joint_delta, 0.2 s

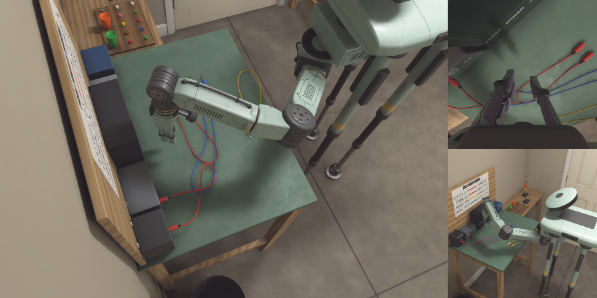R joints -53 109 76 83 -107 -106 1, 759 80 111, 0 1 -100, -59 -81 -1, 30. Torso joints 560. Base. Camera 858 616 1105, -21 -39 -90, -93 37 6

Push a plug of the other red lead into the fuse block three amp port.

R526498486552484500511500 B500500500
